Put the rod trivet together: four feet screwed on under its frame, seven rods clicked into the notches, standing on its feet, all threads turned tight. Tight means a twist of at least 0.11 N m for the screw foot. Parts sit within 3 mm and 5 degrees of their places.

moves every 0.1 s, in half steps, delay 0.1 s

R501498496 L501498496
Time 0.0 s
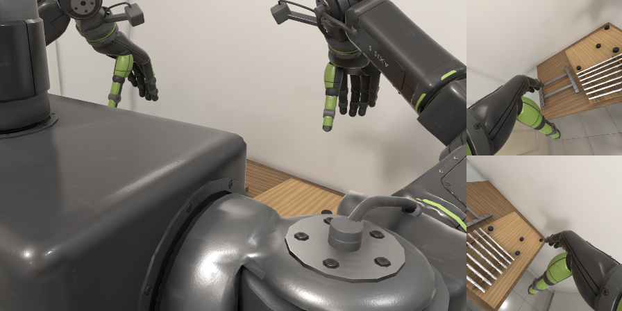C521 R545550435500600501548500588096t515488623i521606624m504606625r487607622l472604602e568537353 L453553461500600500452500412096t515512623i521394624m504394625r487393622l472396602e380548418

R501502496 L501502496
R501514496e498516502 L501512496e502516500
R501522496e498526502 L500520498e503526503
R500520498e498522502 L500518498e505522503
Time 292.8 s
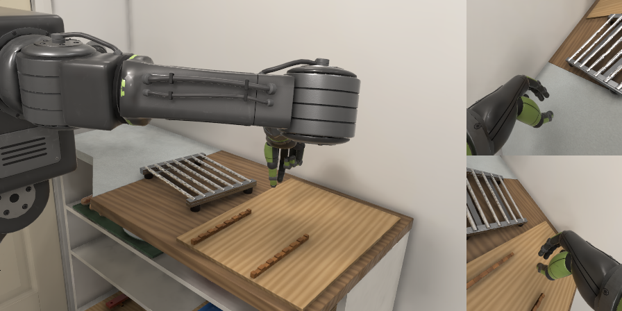C521 R526600477500600500532500595014t515533624i523561625m507562625r490540566l479539559e525532380 L430598572501600501411501455030t515476625i524431625m507431625r490460566l479461559e337539533

hold
hold
L501498496
L501500494
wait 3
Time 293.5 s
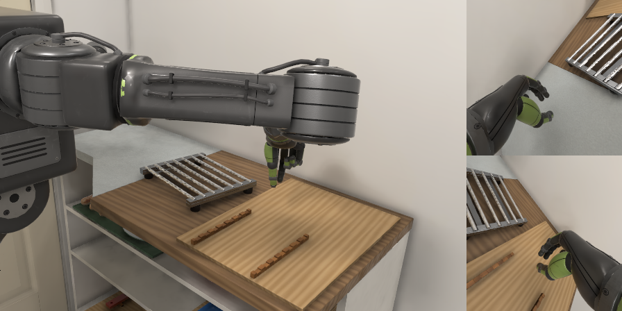C521 R526600477500600500532500595014t515533624i523561625m507562625r490540566l479539559e525532380 L430598572500600501411501455030t515476625i524431625m507431625r490460566l479461559e337539533

hold
hold
hold
hold
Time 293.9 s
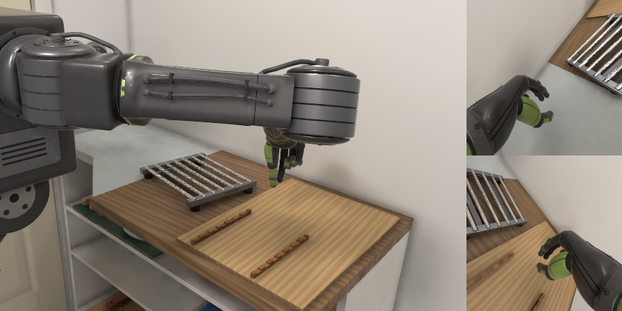C521 R526600477500600500532500595014t515533624i523561625m507562625r490540566l479539559e525532380 L430598572500600501411501455030t515476625i524431625m507431625r490460566l479461559e337539533

hold
hold
hold
hold
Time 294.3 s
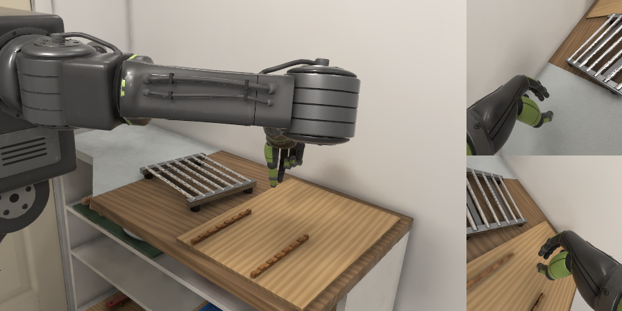C521 R526600477500600500532500595014t515533624i523561625m507562625r490540566l479539559e525532380 L430598572500600501411501455030t515476625i524431625m507431625r490460566l479461559e337539533

done
